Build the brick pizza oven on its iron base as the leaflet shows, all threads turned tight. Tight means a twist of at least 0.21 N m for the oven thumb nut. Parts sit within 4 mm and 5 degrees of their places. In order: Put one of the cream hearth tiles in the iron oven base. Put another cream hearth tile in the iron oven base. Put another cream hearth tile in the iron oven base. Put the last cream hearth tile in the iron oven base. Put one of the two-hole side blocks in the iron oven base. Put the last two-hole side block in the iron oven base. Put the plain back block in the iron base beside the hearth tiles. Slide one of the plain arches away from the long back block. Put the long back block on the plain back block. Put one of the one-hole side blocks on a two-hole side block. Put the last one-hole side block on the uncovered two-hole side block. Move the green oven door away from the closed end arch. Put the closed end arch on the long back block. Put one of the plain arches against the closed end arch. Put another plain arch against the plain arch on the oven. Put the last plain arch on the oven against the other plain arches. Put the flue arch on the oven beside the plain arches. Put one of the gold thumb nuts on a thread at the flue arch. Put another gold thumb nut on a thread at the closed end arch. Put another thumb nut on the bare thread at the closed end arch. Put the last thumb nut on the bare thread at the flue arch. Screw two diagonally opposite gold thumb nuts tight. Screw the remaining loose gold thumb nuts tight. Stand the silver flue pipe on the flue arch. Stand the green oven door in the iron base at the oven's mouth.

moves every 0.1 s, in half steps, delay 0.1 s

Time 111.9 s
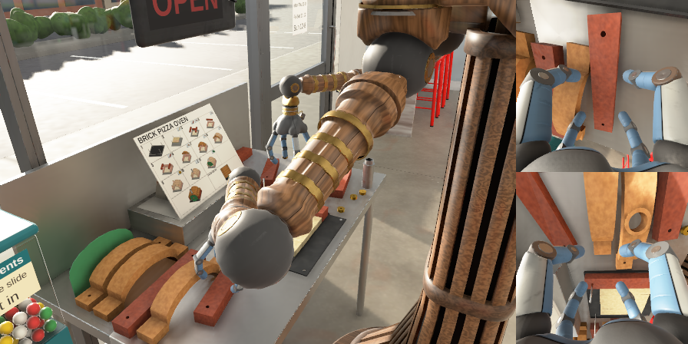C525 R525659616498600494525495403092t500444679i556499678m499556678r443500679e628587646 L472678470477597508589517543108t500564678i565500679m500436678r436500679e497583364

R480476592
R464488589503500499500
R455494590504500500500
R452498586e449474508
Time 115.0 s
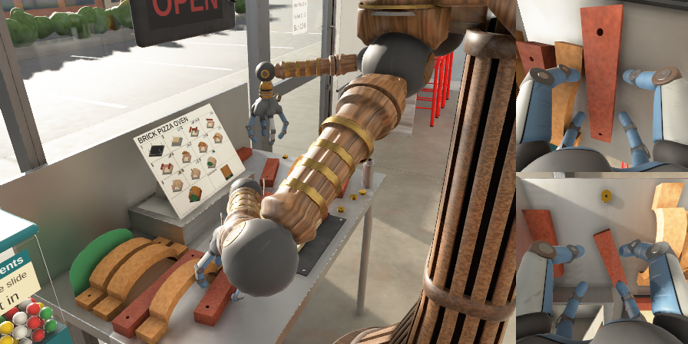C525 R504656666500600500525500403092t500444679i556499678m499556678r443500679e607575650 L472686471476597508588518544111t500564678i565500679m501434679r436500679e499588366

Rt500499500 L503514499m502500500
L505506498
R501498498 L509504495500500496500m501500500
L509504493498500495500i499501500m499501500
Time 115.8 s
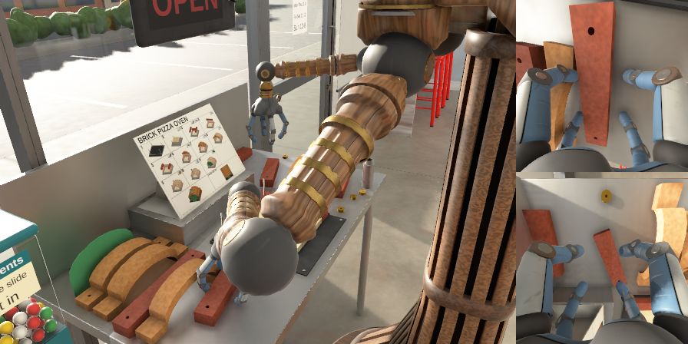C525 R504656666500600500525500403093t500443679i556499678m499556678r443500679e607575650 L474688470481598507589514544112t500564678i568498679m503433679r436500679e499588365

L516506489i495505500m496503500
L520502489497500497500i494505500m495504500
L523502488i493505500m495505500
L523502488i492506500m494506500
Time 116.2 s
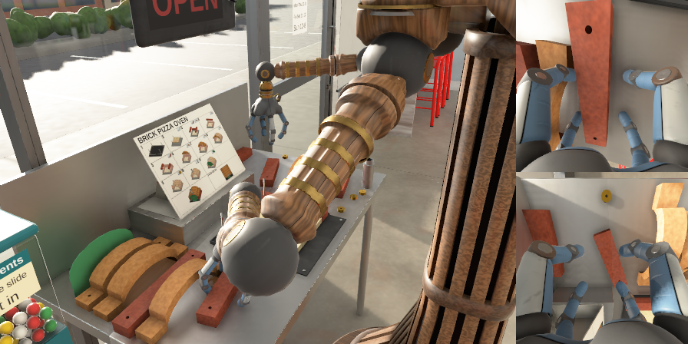C525 R504656666500600500525500403093t500443679i556499678m499556678r443500679e607575650 L476689468482598506589513543112t500564678i568498679m502433679r436500679e500587365

L519502491
Li492505499m494505499
L506492496
L501472498i492505499m495505499e484482502
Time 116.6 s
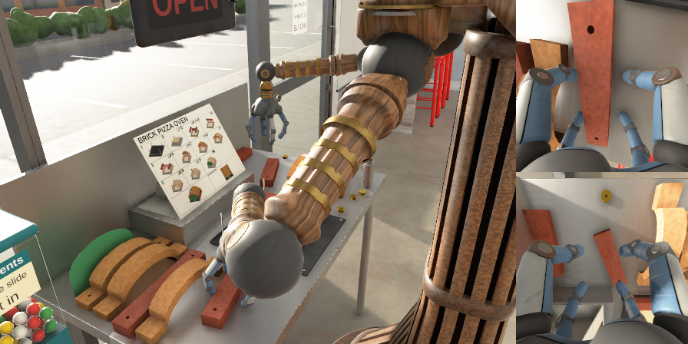C525 R504656666500600500525500403093t500443679i556499678m499556678r443500679e607575650 L478688467483598506589513544109t500564678i565501679m499436679r436500679e501587364

L500454500i494503500e480474500
L502450501m499502500e486476498
L502464501i503497500m503498500
L501484498i505496500m504497500
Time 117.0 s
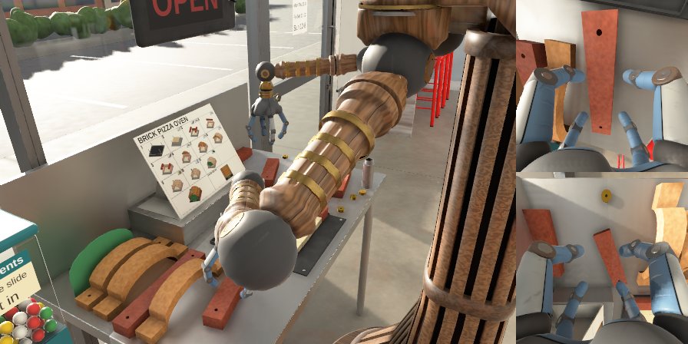C525 R504656666500600500525500403093t500443679i556499678m499556678r443500679e607575650 L478679467483598506589513543106t500564678i559504679m496439678r436500679e498583363

L501496498
hold
hold
L494512504499500493500t500496500i495500500m500504500r505500500
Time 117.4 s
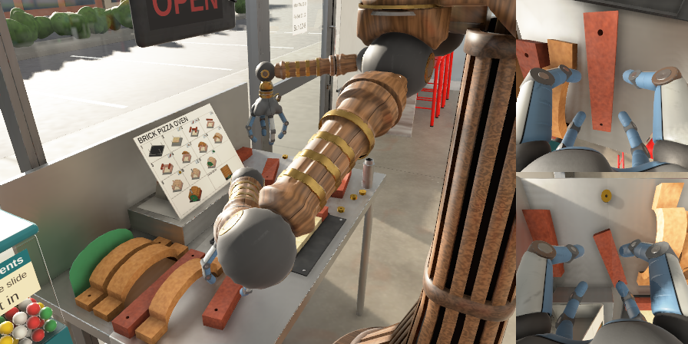C525 R504656666500600500525500403093t500443679i556499678m499556678r443500679e607575650 L478678467483598506589513543108t500564678i564500679m500436678r436500679e498582363

L489526506497498488500
L491530505496498489500t500495500m500504500r505500500
L495526502498500495500t500496500i495500500m500504500r505500500
L500522500t500496500m500504500r504500500
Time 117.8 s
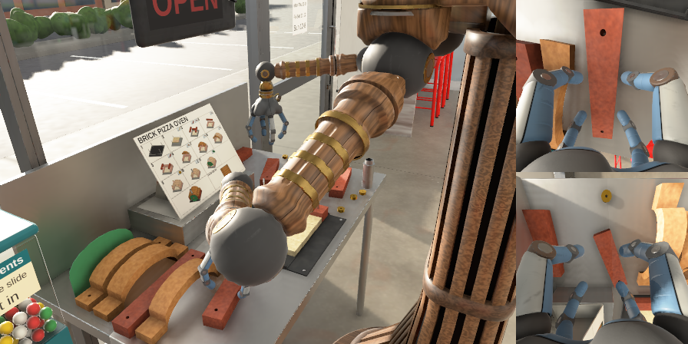C525 R504656666501600500525500403093t500443679i556499678m499556678r443500679e607575650 L476685468490599503590507544099t500559679i559500679m500440678r441500679e495584367

L503518499t500499500i499500500m500501500r501500500
L503510497t500495499i492500498m500508499r508500498
L503502499500500500500t500499500i499500500m500501500r501500500
Lt500496499i494500499m500505499r506500499
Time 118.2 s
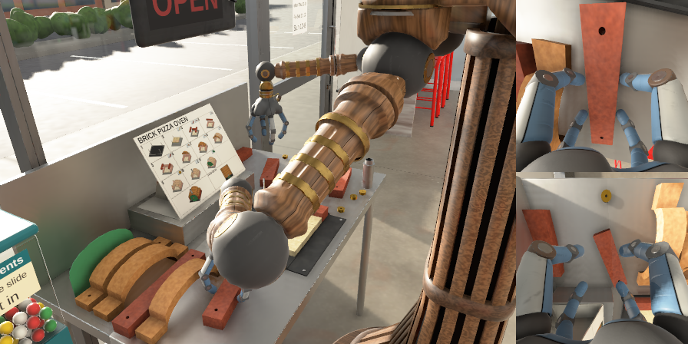C525 R504656666500600500525500403093t500443679i556499678m499556678r443500679e607575650 L476687468490599503590507544090t500555678i553500678m500445678r446500678e496586367

Lt500492499i489500498m500511498r512500498
L501500498t500497501i497500501m500503501r503500501
Lt500503501i503500501m500502501r497500501
Lt500497500i496500500m500503500r505499499
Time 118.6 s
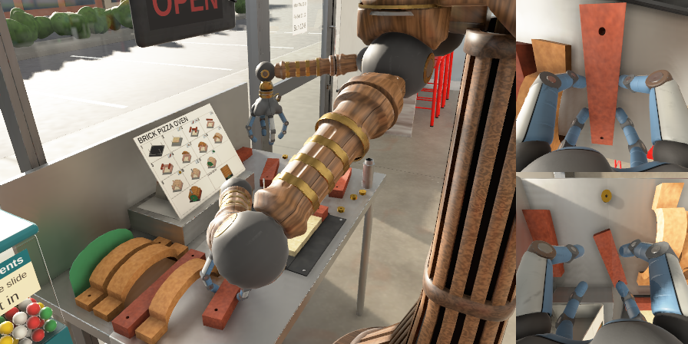C525 R504656666500600500525500403093t500443679i556499678m499556678r443500679e607575650 L476687468491600503590507544083t500553679i550500678m500450678r449501679e496586367

Lt500489497i484500495m500515496r517499495
Lt500482494i474500491m500524492r527499491
L503496499t500483494m499523491
L502476501i479503492m498521492e488486502
L502454501t500485495m496520492r522497492e486474498
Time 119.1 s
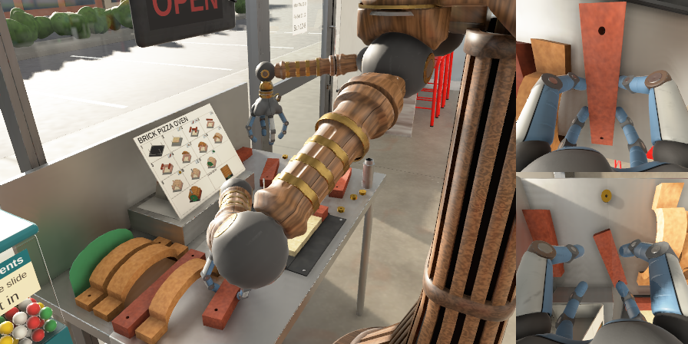C525 R504656666500600500525500403093t500443679i556499678m499556678r443500679e607575650 L476688468491600503590507544075t500549678i545498677m502454677r453502678e496586367

L502428501i479505492r521495492e485464494
L503406503500502500500r521494492e483460495
L507404509500508500500e475456502
L507414514498518499500e466450509
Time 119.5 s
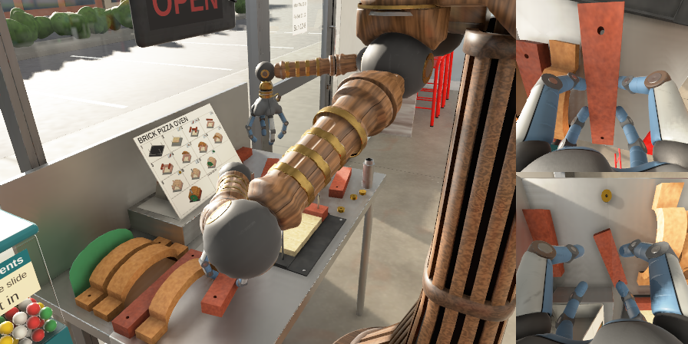C525 R504656665500600500525500403093t500443679i556499678m499556678r443500679e607575650 L476671469491600503590507543074t500548678i545497677m502455677r454503677e492576365

L506434518498528499500i479506492m495520493r521493492e462452517
L505450519498534499500e463456519
L506460518499536497500i479507492r521492492e466458524
L506464518499536497500e468462523
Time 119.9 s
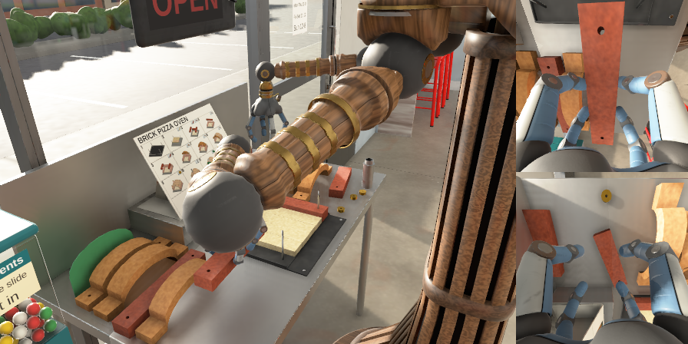C525 R504656666501600500525500403093t500443679i556499678m499556678r443500679e607575650 L477660472492600504597507525074t500548678i545497677m502455677r454503678e486569367

L508468521498536499500e467466527
L508472521498536499500i479508492m494520492r521491492e467464527
L509474525501536498500e470468530
L508476527501536498500e471474531
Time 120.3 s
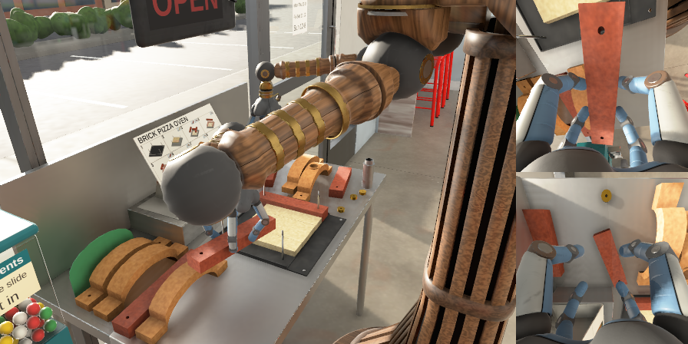C525 R504656666500600500525500403093t500443679i556499678m499556678r443500679e607575650 L478654477495600504600506493074t500548678i545498677m502455677r454503678e478559374

L512478529501536498500e472478536
L509482530500536500500i479509492m493520492r521490492e470476535
L511484531500536500500e471480538
L510486533501536498500e473484536
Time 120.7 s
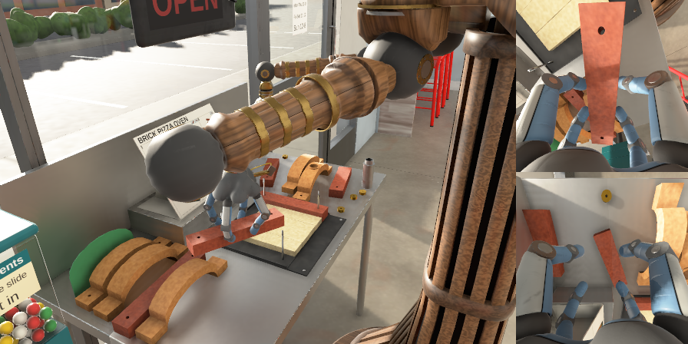C525 R504656666501600500525500403093t500443679i556499678m499556678r443500679e607575650 L480651484497600505594505466074t500548678i545498677m502455677r454502678e472555381

L510488533501536498500i479510492m492520492r521489492e475486539
L511492531501536498500e475486537
L511492531503536499500e478486541
L511494531502536501500e478488541
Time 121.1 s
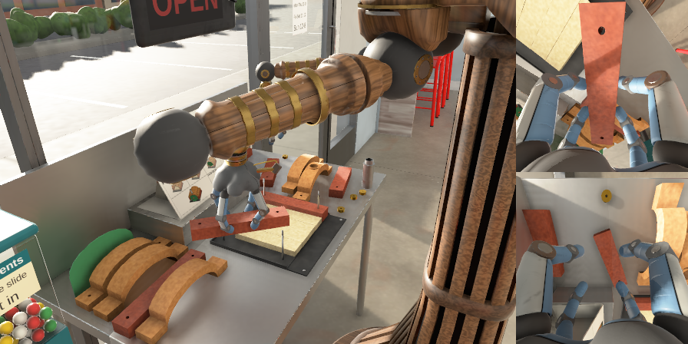C525 R504656666501600500525500403093t500443679i556499678m499556678r443500679e607575650 L482650491500600506582504444074t500549678i545498677m502455677r454502678e468552387

L511494531502536501500i479511492m491520492r521488492e480494541
L511494531503536499500e483496540
L510494533503536499500e482490538
L510496533503536499500e482490542
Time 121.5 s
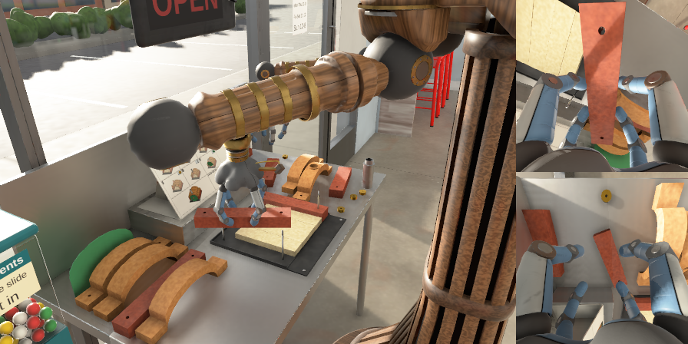C525 R504656666500600500525500403093t500443679i556499678m499556678r443500679e607575650 L484650499502600507561504421074t500549678i545498677m502455677r454502678e463550397

L510498533503536499500i479512491m490520492r521487491e484496543
L511500535504536502500e484496543
L514504539504534502500e483498549
L513510540504528500500e487508551
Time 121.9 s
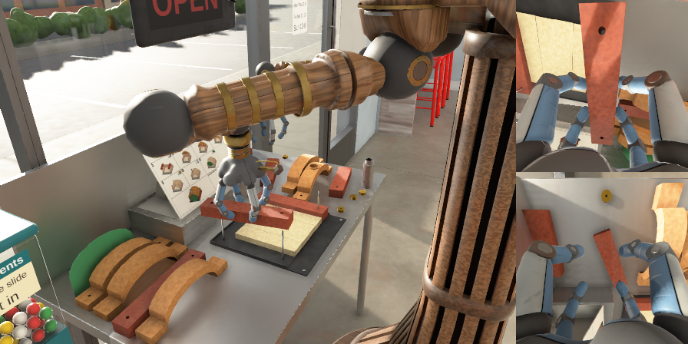C525 R504656666500600500525500403093t500443679i556499678m499556678r443500679e607575650 L486651507504600508536506407074t500549678i546498677m502455677r454502678e459549407

L512516533503516499500i479513491m489520492r521486491e491518542
L508518521502506501500e495518533
L504510506
L503498499
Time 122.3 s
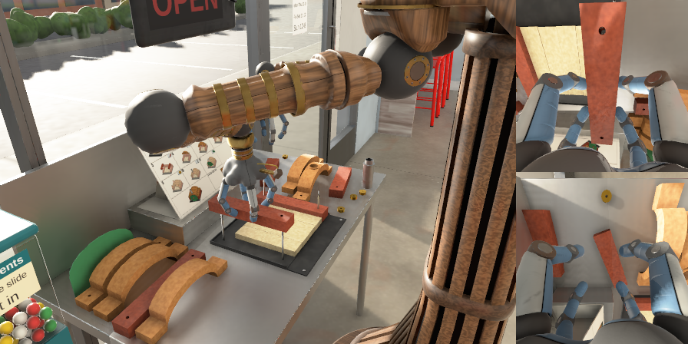C525 R504656666500600500525500403093t500443679i556499678m499556678r443500679e607575650 L488656514505599509525507404074t500549678i546499677m502455677r454502678e458553413

hold
Li479514491m488520492r521485491
hold
hold
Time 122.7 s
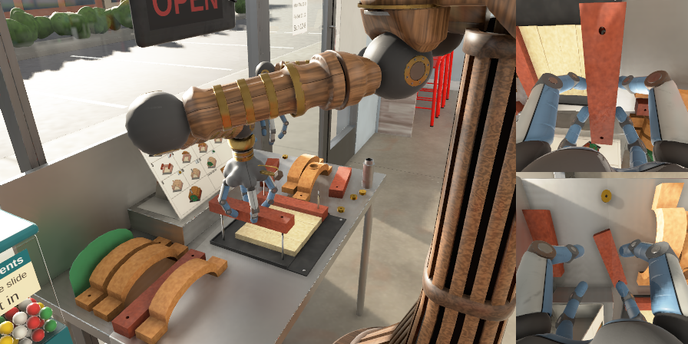C525 R504656666500600500525500403093t500443679i556499678m499556678r443500679e607575650 L488656514505599509526508404074t500549678i546499677m502455677r454502678e458553413

L501498498497500501500
L503502499
L503502499497500501500i479515491m487520492r521484491
L503502497497498501500
L503504497
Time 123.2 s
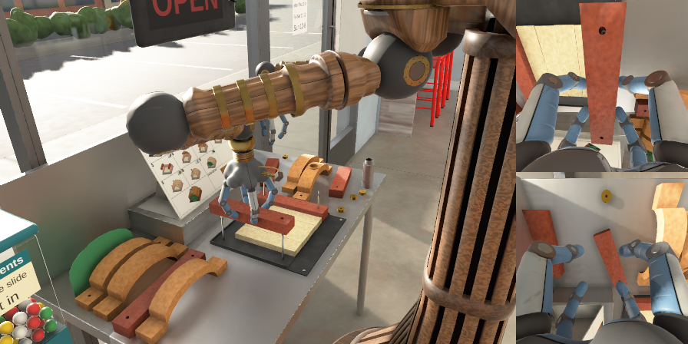C525 R504656666500600500525500403093t500443679i556499678m499556678r443500679e607575650 L488658514505600507526506403074t500549678i546499677m502455677r454502678e457554414

L501506498
L501506498m486520492
L503504499
L503500497
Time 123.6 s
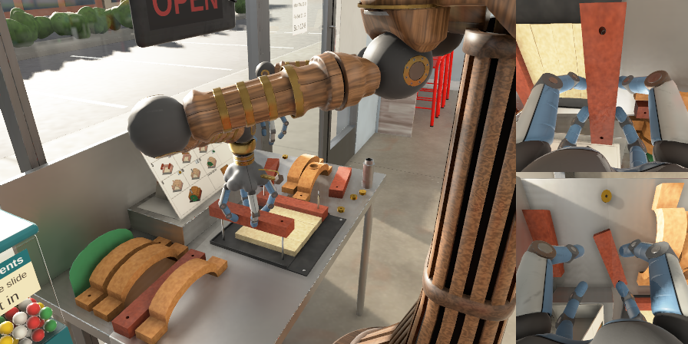C525 R504656666500600500525500403093t500443679i556499678m499556678r443500679e607575650 L488661514504600507526505404074t500549678i546499677m502455677r454502678e457555415

hold
hold
L501492498t501486495m485520492r522484491
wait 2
L502518496
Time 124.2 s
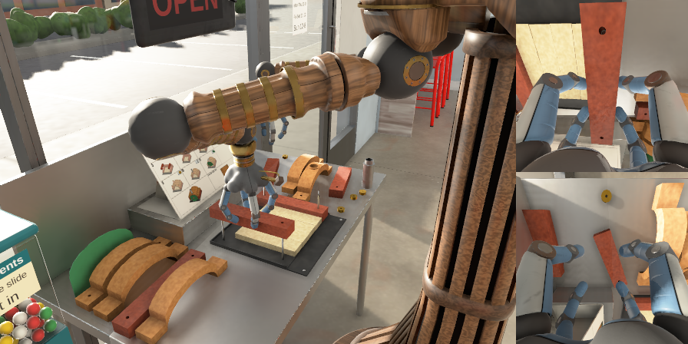C525 R504656666500600500525500403093t500443679i556499678m499556678r443500679e607575650 L488661514504600507526505404074t500549678i546499677m502455677r454502678e457556415

L500544496
L500558496e505536513
L502562496e506536518
L502562496e507538514
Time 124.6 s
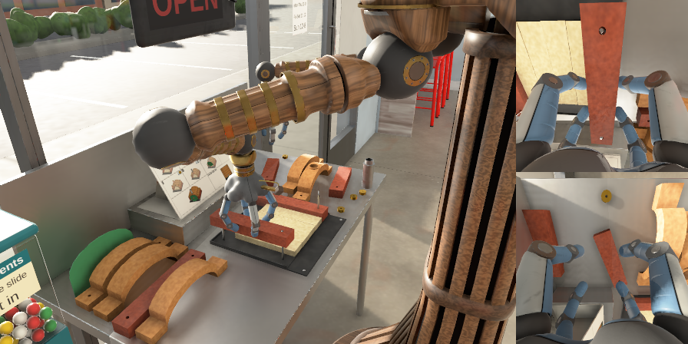C525 R504656666500600500525500403093t500443679i556499678m499556678r443500679e607575650 L488671514504600507526505404074t500549678i546499677m502455677r454502678e458562416

L501554498
L502538496
L502526496t501489496i484506494m493516494r518493493
L501510498t500496499i495504498m496505498r506496498
